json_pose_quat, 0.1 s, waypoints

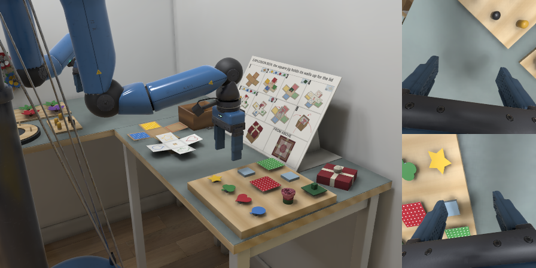R 369 -380 85, 0 1 -100, 26 96 1, 74. L 361 374 128, 0 0 -100, -25 97 0, 94. Base. Camera -368 -1041 533, 64 67 -37, 71 -70 -3
{"right": {"position": [0.369, -0.380, 0.085], "rotation": [0.001, -0.132, -0.991, -0.007], "gripper": 0.074}, "left": {"position": [0.361, 0.374, 0.128], "rotation": [0.001, 0.128, -0.992, 0.001], "gripper": 0.094}, "base": [0.000, 0.000, 0.000]}

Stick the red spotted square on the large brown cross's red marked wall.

{"right": {"position": [0.366, -0.462, 0.084], "rotation": [0.000, -0.126, -0.992, -0.001]}, "left": {"position": [0.361, 0.373, 0.128], "rotation": [0.000, 0.126, -0.992, 0.000]}}
